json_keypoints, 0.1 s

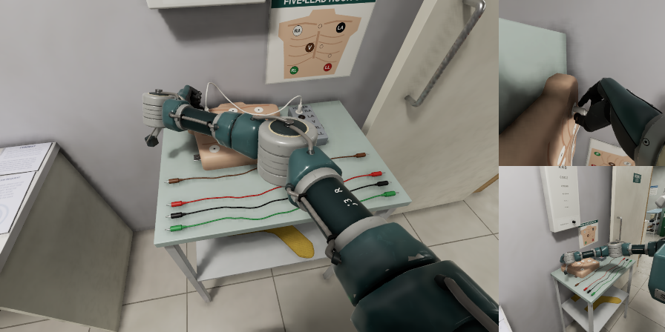R 756 21 66, 30 -73 -62, 93 37 2, 7, tips 14 31 124, 16 60 125, 7 45 63, -10 42 57, -22 41 51. Base. Head -10 50. Camera 131 -14 528, 63 -11 -77, -17 -99 0
{"arm": {"points": [720.5, 107.7, 140.9, 743.6, 15.7, 66.2, 768.9, 25.6, 66.7], "thumb": [14.1, 30.7, 123.7], "index": [15.9, 60.5, 124.8], "middle": [6.7, 45.3, 63.4], "ring": [-9.9, 42.1, 56.9], "little": [-22.1, 41.5, 51.4]}, "base": [0.0, 0.0, 0.000], "head": [-0.173, 0.872]}

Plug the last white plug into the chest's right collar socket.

{"arm": {"points": [720.2, 108.2, 141.1, 742.2, 15.7, 66.4, 769.8, 26.6, 67.0], "thumb": [14.7, 29.1, 123.9], "index": [15.4, 63.3, 125.2], "middle": [6.7, 43.8, 69.8], "ring": [-9.9, 41.1, 60.4], "little": [-21.5, 39.5, 55.5]}, "base": [0.0, 0.0, -0.001]}
